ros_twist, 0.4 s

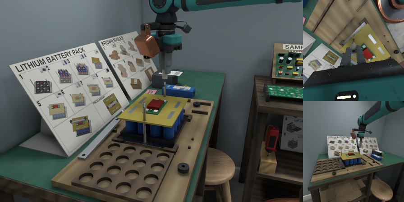R 609 -33 1002, 0 0 -100, -92 40 0, 17. Camera 289 711 1217, 42 -83 -38, -90 -45 -1

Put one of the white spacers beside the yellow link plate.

twist: {linear: {x: -0.001, y: -0.002, z: -0.025}, angular: {x: 0.00, y: 0.00, z: 0.00}}
gripper: {position: 0.012}
